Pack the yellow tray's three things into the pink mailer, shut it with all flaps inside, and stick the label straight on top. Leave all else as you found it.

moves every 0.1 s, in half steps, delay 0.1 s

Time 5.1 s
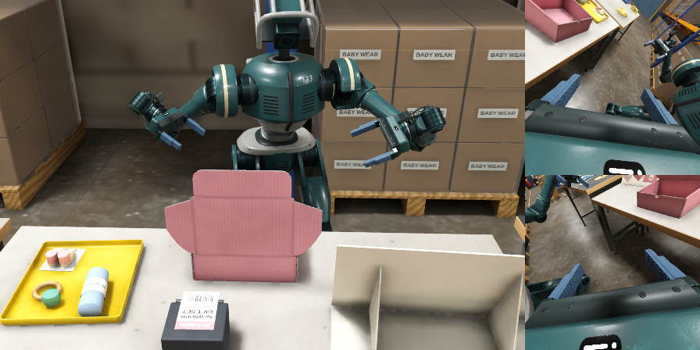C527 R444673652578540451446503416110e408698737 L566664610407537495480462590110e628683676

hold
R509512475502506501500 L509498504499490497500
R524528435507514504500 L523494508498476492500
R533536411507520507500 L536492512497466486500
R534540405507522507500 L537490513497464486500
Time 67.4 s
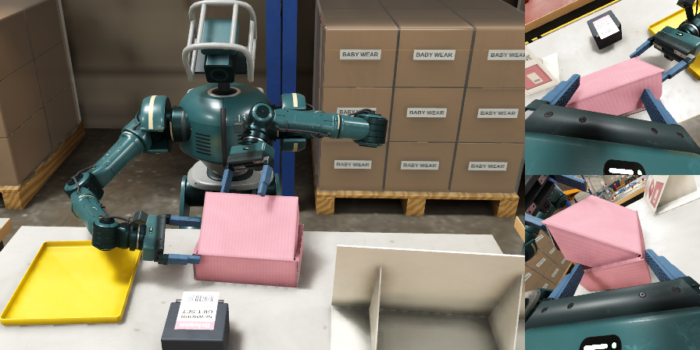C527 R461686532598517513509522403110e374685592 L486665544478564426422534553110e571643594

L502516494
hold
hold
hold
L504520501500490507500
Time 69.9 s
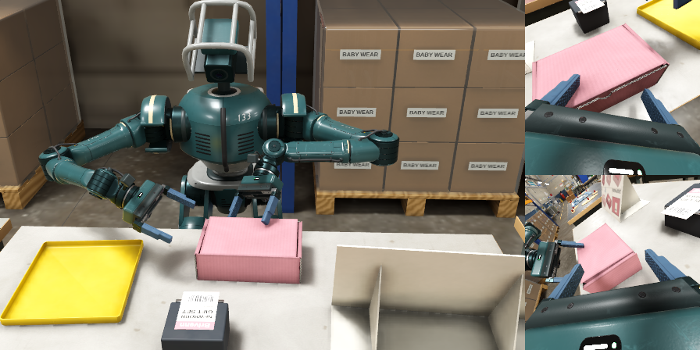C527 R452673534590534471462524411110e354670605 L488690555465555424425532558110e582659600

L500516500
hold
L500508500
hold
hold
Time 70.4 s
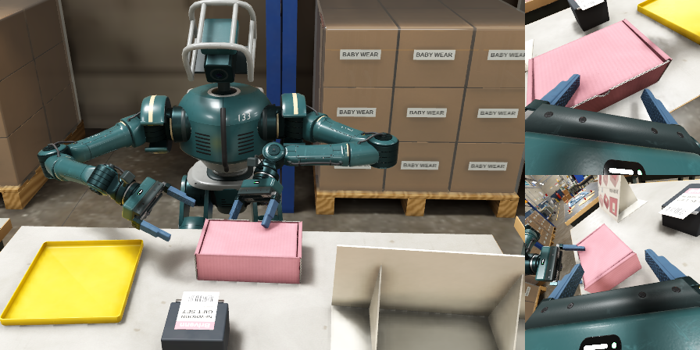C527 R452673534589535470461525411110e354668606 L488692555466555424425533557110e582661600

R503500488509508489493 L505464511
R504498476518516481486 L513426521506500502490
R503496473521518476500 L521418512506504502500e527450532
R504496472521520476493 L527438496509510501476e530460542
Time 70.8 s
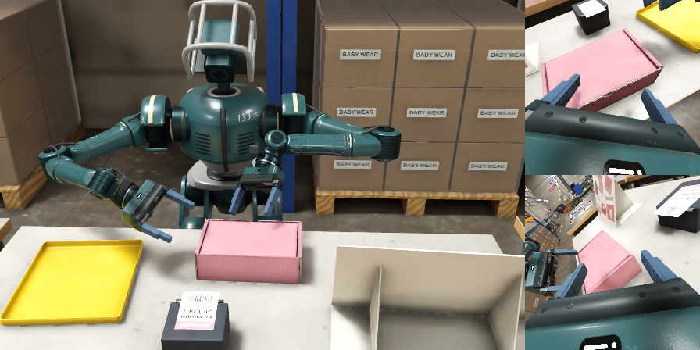C527 R452672530590527466457539418096e354670605 L491680557465557426425531559101e585654604

R504496472523520477500 L532458481513514502500
R502496472521520476493 L536470471515516503480
R502498472520520477500 L537476469514518504500
R503498471520520477493 L539478471515518503481
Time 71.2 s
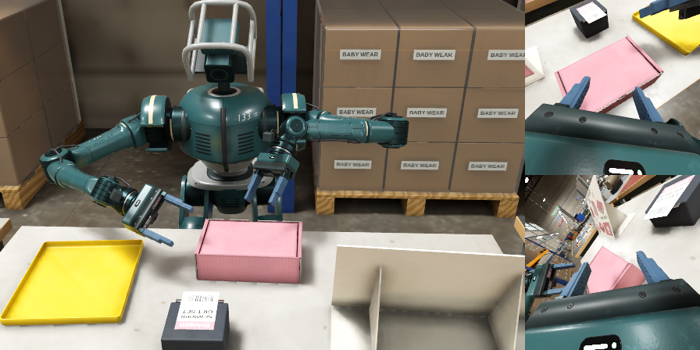C527 R453672524588518457455557431082e355671605 L497674553457563435432524569072e590651611

R503496471521520476500 L540476469513518502500
R502498472521520476493 L538476468513518502480
R502496472521520476500 L537478469515518503500
R500498471521520476493 L539478471515516503479
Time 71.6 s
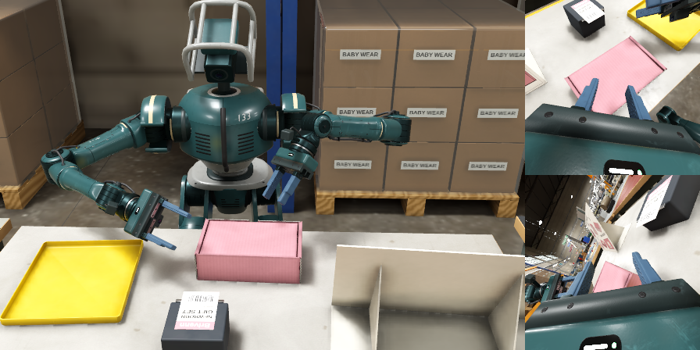C527 R453671518584510446458575449068e356671603 L506668545448569449441515580044e593651615

R500498471520520477500 L539478471515516503500
R499498473522520478494 L537478469515518503480
R499498473523520477500 L537478469513518502500
R500500471521520476493 L536478471513516502500
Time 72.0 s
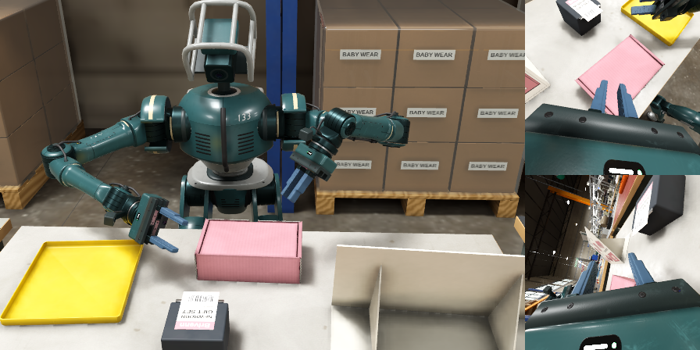C527 R453670511576506435466589468055e358665601 L514663539441573465452503588015e592651613

R500500471520520477500 L523488484509510501500
R500500471520520477493
R497500472520520477500
R499500473523520477493
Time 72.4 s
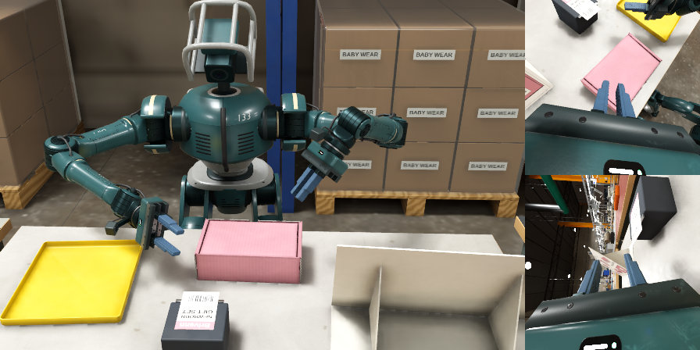C527 R454670505567503425480597487041e361658597 L518661536438574473458498591014e589651609

R499500473523520477500
R501500474519518479500
R499502483511512488500
R499502494505504496500
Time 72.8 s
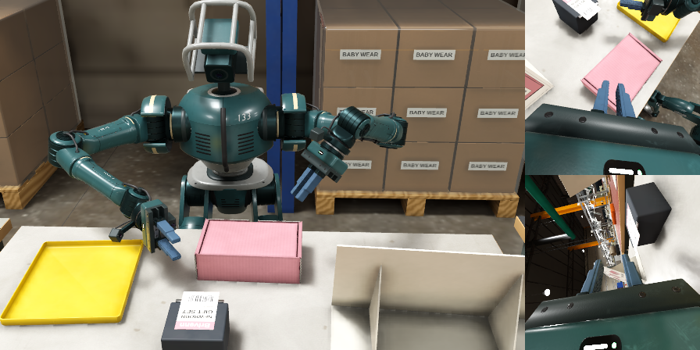C527 R453671499557505418496600503034e366654594 L518661536439574472458499591014e589651609

hold
hold
hold
R513538484
R524574468499502502497
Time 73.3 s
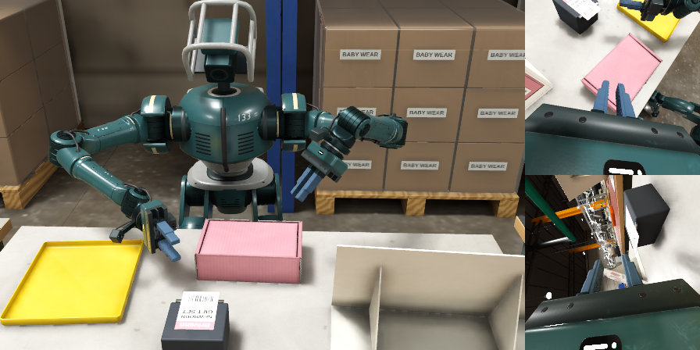C527 R453671499556505417497600505034e367653593 L518661536439574472458499591014e589651609

R529582459
R529562459
R528536461
R528514461
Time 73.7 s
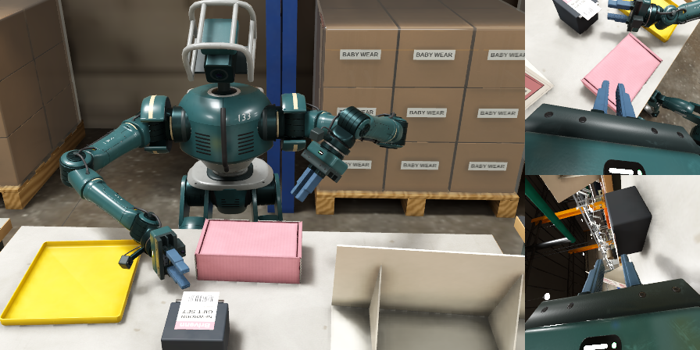C527 R459686491555505417497600504031e375667588 L518661536439574472457499590014e589651609

R527502463
R523502465
R514502478
hold
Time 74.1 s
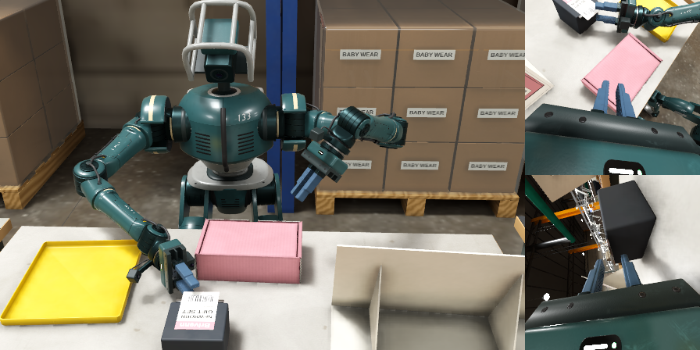C527 R465688482555506417497600504031e384671584 L518661536439574472457499590014e589651609

hold
R500500500498500499469
hold
hold
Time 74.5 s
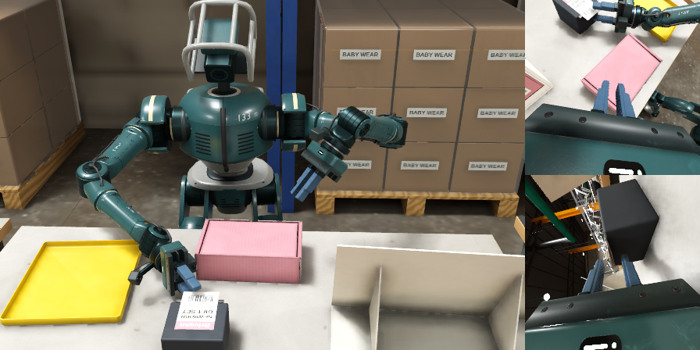C527 R465688481555505417497600504024e386673583 L518661536439574472457499591014e589651609

R500498500
hold
hold
R500506500502500501500
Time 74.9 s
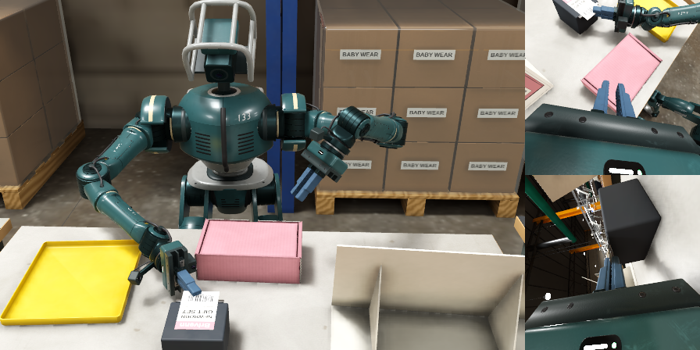C527 R465687481555504417498600503000e386673583 L518661536439574472457499591014e589651609

hold
hold
R496494514e488466499
R488480528502500504500e469444506
R480446537
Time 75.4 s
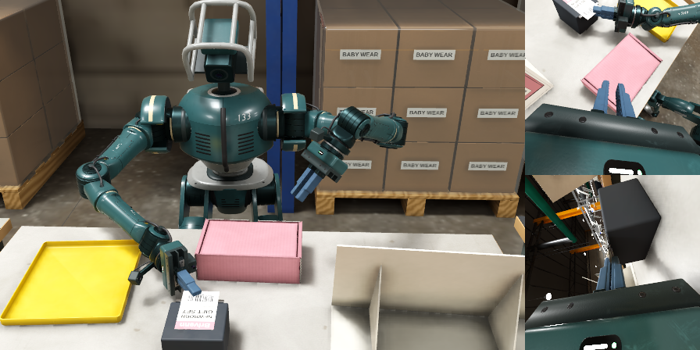C527 R465687482555504417498600504000e385671583 L518661535439574472457499590014e589650609

R476418532502502501500
R478422550
R478444577
R478458591e449438541
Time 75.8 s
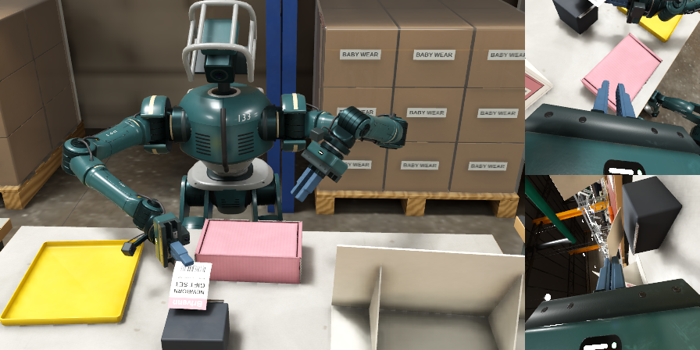C527 R461672492555506416497600505000e376654587 L518661536439574472458499591014e589651609

R481462598500502500500
R484466600
R485468598 L500500500
R487468599
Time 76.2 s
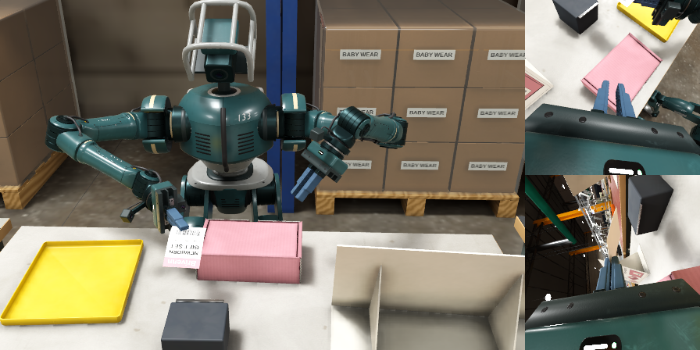C527 R457664513554506416496600505000e365642597 L518661536439574472458499591014e589651609

R494470599500500500500e468470544
R515480597501502498500e493472522
R539494589e516476494
R566512570e550482461
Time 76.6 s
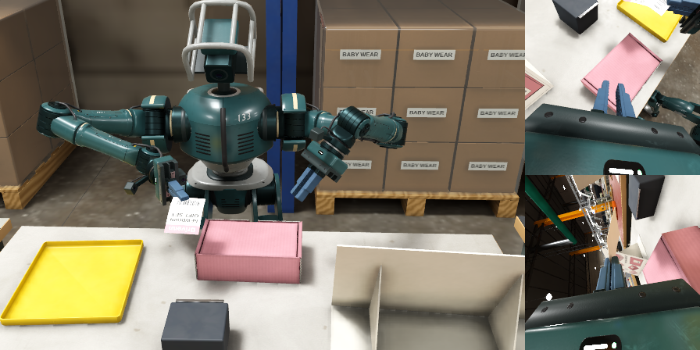C527 R457659537553506415497600505000e360635605 L518661536439574472458499591014e589651609

R584526547497500501500e582490434
R594538529e600504425
R596540518500502500500e610512429
R597542514e616520438
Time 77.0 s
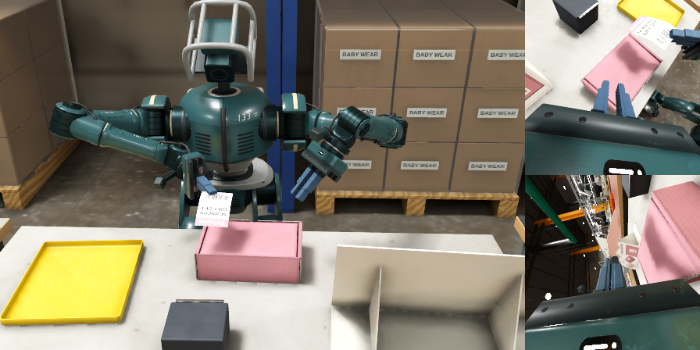C527 R473664546552506415496600505000e373634594 L518661536439574472457499590014e589651609

R589540511e606524453
R555524508e567518475
R519508503
hold
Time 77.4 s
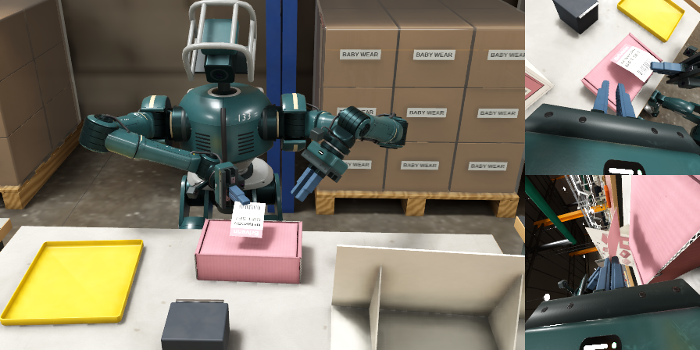C527 R491672548551506414496600505000e394638583 L518661536439574472457499590014e589651609

hold
hold
R499510502498500499500 L462520482498500499500
R497518501 L423540463
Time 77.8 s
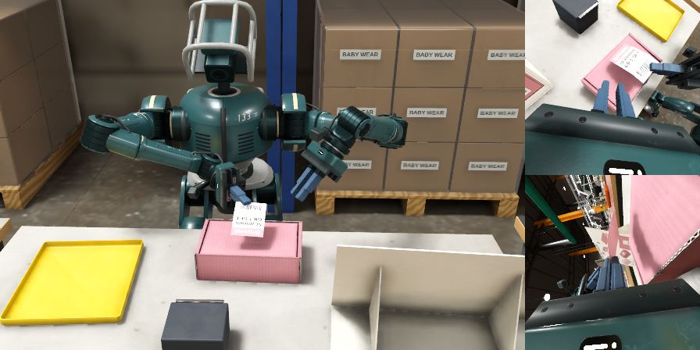C527 R491672548552506415496600505000e394639583 L517661535439574472457499590014e588651607

R497524498 L407550460
R499524497498500499500 L413550464499500497500e454502453
R502534501 L423550475e459502461
R500542500 L436552484
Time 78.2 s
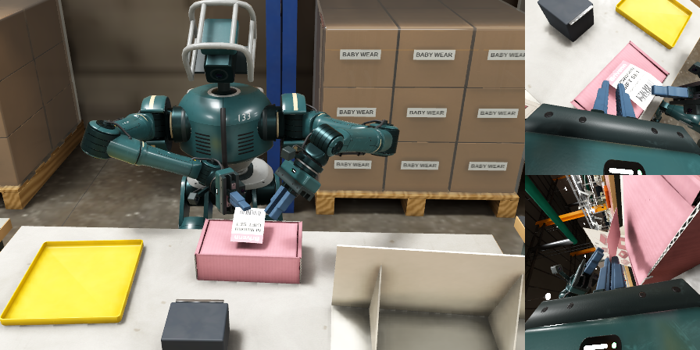C527 R491677548552505414497600504000e395644581 L498672528440575472458500591014e577652597

R500538500 L453554491
R500528500 L466552494
R499516502e504504498 L482548498
L496538499
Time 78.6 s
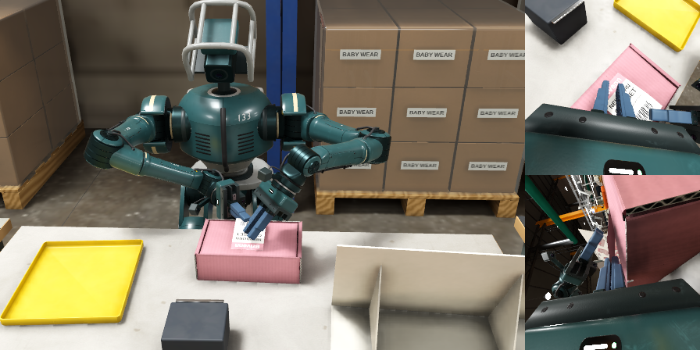C527 R491684548552505414497600504000e396648580 L489682526440575472458500591014e574655594

R500502500 L502522501
L500508500
hold
hold
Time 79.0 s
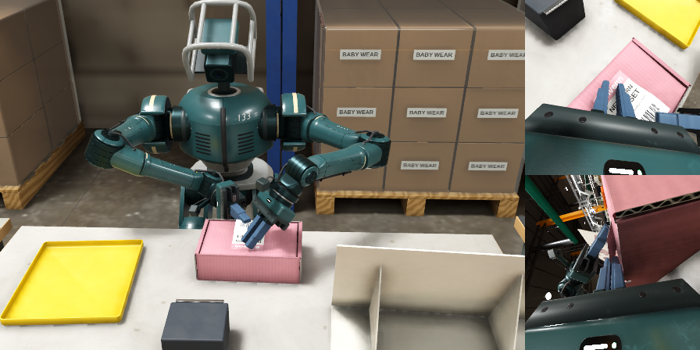C527 R491685548551505414497600504000e397648580 L488687526440574471458501591014e574657594

hold
R500494500500498500512
R500488500500498500516
R500488500500500500500
R500496500
hold
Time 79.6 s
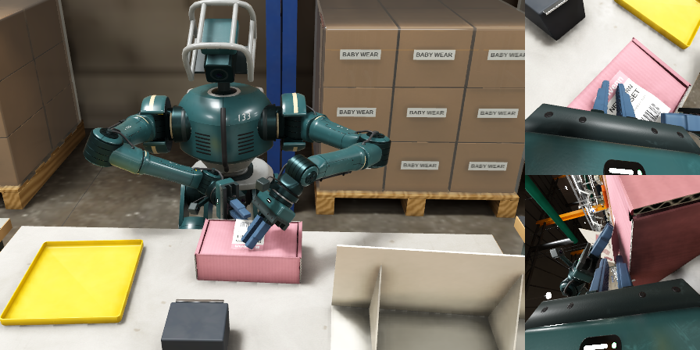C527 R491683548552505415497600504016e396646580 L488687526440574471458501591014e574657594

R498500503
R489498517
R478496533
R468488548e481490507
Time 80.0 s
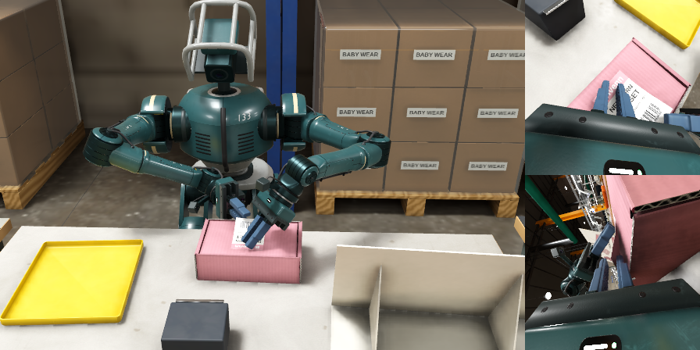C527 R489682551552505415497600504016e394646581 L488687526440574471458501591014e574657594

R465484556e483486508
R478490536
R493496510
hold
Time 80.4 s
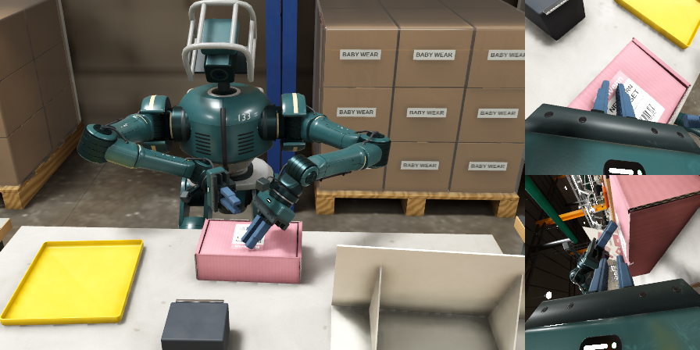C527 R484680560552505415497600504016e392645582 L488687526440574471458501591014e574657594

hold
L500492507
L499482519
L502482540
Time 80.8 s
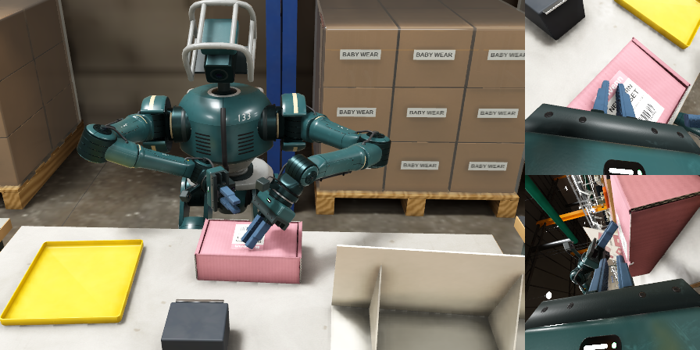C527 R484680560552505415497600504016e392644582 L488687527440575472458500591014e575657594

L505498554
L504516537
L501528513
L499522502
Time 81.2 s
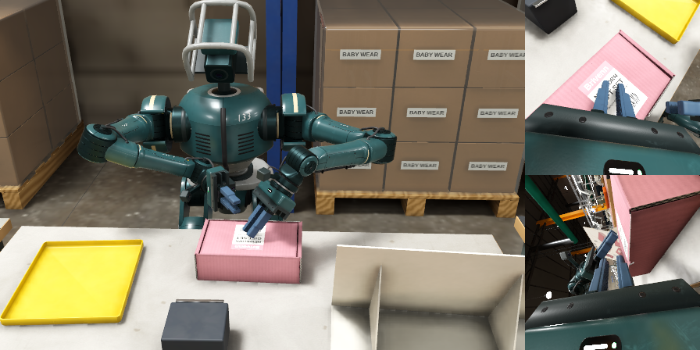C527 R484680560552505415497600504016e392644582 L489687535440574471457501591014e580657598

L499508502
L499494509
L499480519503500499500
L502480537
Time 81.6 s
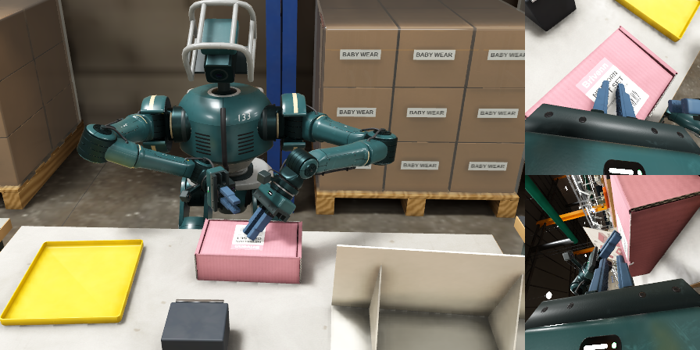C527 R484680560552505415497600504016e392645582 L489687537440574471458500591014e581657599

L504496551e526490527
L503516535
L501528513
L499522502
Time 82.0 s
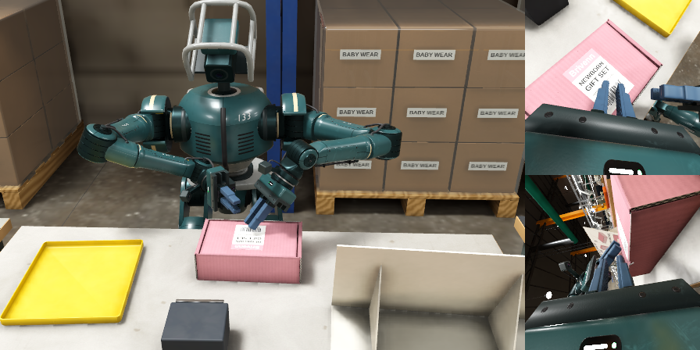C527 R484680560552505415497600504016e392644582 L490686544440574471457500590014e584656603

L500510500
hold
hold
R496484502500500500513 L504478501503500499503
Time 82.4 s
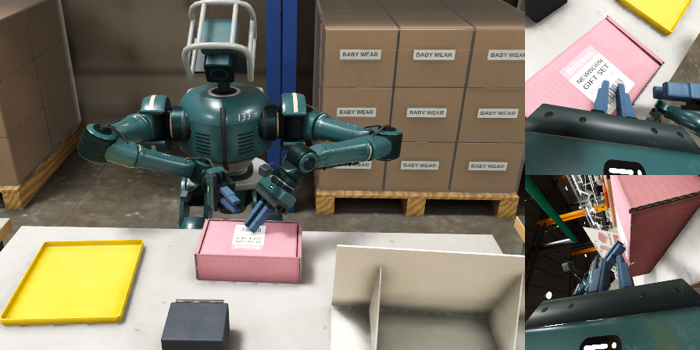C527 R484680560552505415497600504016e392644582 L490688544439574471457501590014e585657603

R492466502500500500525 L507446500503500499516
R491458503 L513434499
R491458503500500500525 L517448499500500500517
R492458504e482466517 L521456497500500500500
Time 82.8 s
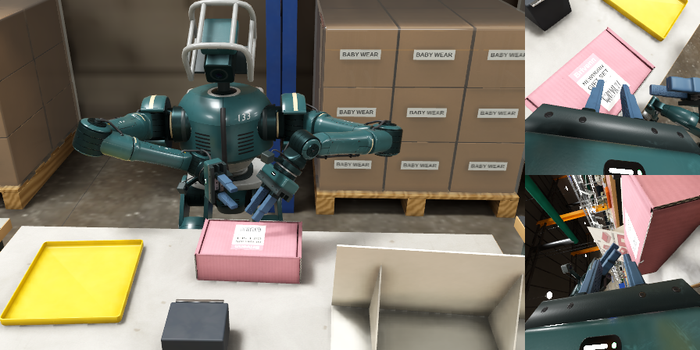C527 R482672561552505415497600504047e388639585 L493677544439574471457500590039e585653604

R491458503500500500520e483466518 L522456500500500500516
R491460503e481470518 L522456500
R491460503501500498517e482474519 L520458499500500500516
R491460503 L520458499
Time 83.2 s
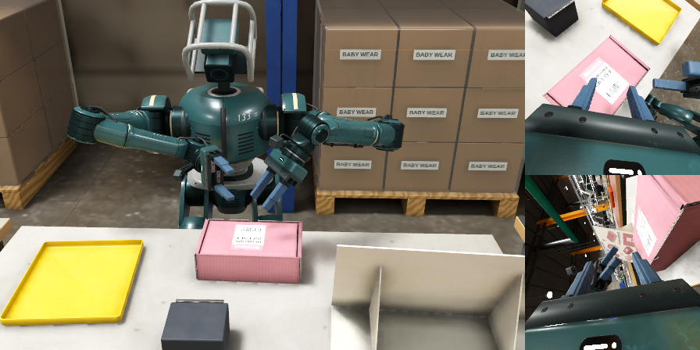C527 R480663562552505415497600504076e384632589 L497667544439574471457500590064e586650605

R492462502 L521456497500500500516
R496478502 L522458500
L520460499
R500500500 L513476499
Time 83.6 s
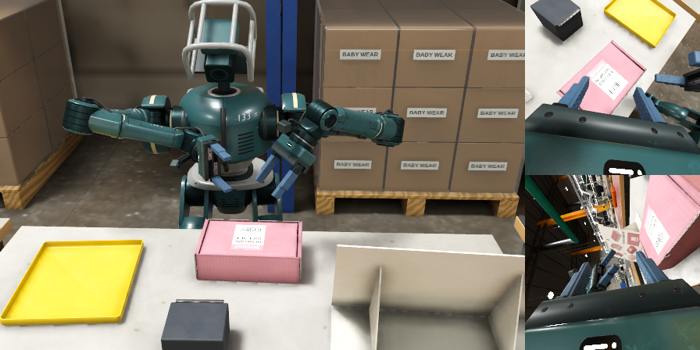C527 R479658562552505415498600504080e381629591 L502658544439574471457500590080e586647606

hold
hold
R500500500
hold
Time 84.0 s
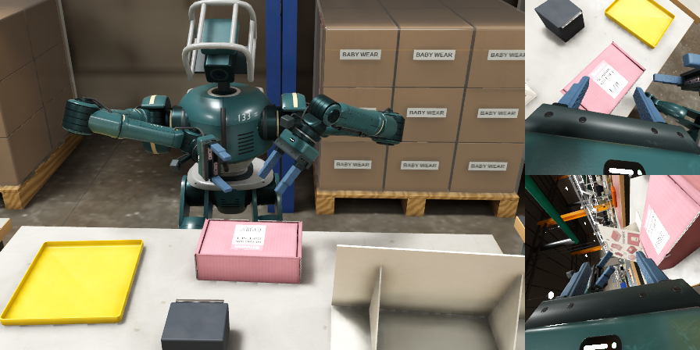C527 R479658562552505415498600504080e381630591 L502657544440574471457500590080e586647606

hold
hold
hold
hold
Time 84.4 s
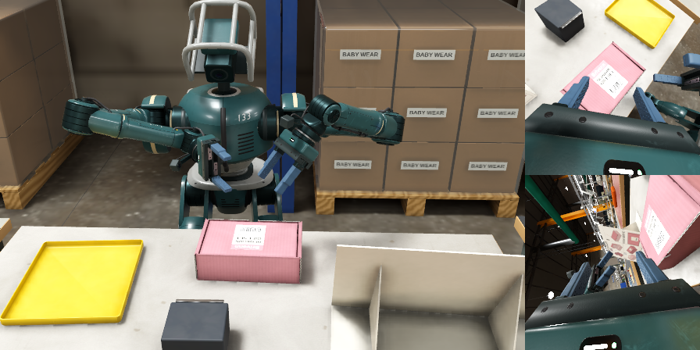C527 R479658562552505415498600504080e381630591 L502657544440574471457500590080e586647606

done
